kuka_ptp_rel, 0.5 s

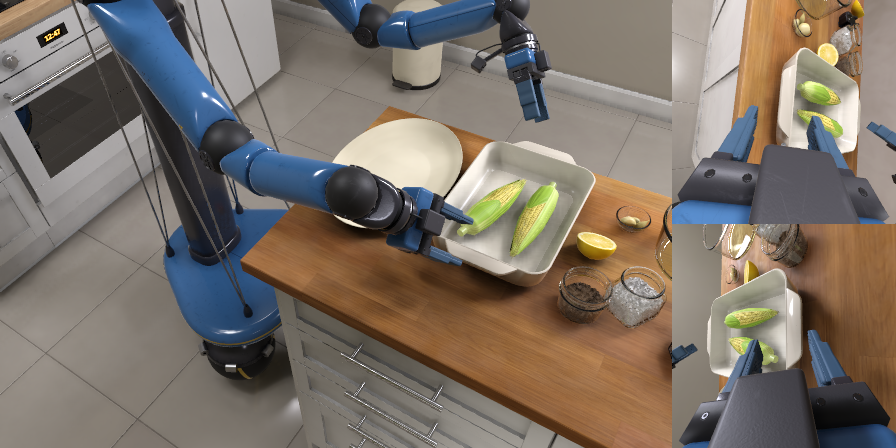R joints 11 45 67 39 -81 -5, 782 -209 105, 54 53 -65, 15 -82 -55, 59. L joints 7 41 73 36 -80 5, 772 174 105, 56 -51 -66, -7 -82 57, 64. Torso joints 635. Camera 1010 -838 836, -41 55 -72, 83 55 -6

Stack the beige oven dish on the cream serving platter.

R: PTP_REL {A1 0.70, A2 -0.61, A3 0.33, A4 -0.57, A5 0.82, A6 3.45}
L: PTP_REL {A1 -0.94, A2 1.07, A3 -3.13, A4 -0.29, A5 2.18, A6 -0.51}
